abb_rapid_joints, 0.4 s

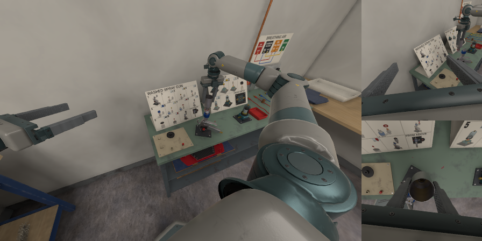R joints 80 74 -74 87 -94 95 36, 559 -609 231, 2 -1 -100, -41 -91 0, 55. L joints 46 25 -18 132 -115 77 12, 582 36 436, 50 -82 -28, -84 -53 6, 128. Torso joints 745. Camera 122 -51 688, 58 -44 -68, -60 -80 0
T_ROB_R: MoveAbsJ [80.3,74.4,-74.2,86.9,-93.7,95.2,36.2], vmax, fine, tool0;
T_ROB_R: g_MoveTo 55.3;
T_ROB_L: MoveAbsJ [46.0,24.8,-18.0,131.9,-115.1,77.1,11.9], vmax, fine, tool0;
T_ROB_L: g_MoveTo 128.0;
Set_torso [745.1];

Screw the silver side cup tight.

T_ROB_R: MoveAbsJ [79.1,74.6,-72.5,86.3,-92.7,94.9,78.9], vmax, fine, tool0;
T_ROB_R: g_MoveTo 45.7;
T_ROB_L: MoveAbsJ [46.0,24.8,-18.0,132.0,-115.1,77.1,11.9], vmax, fine, tool0;
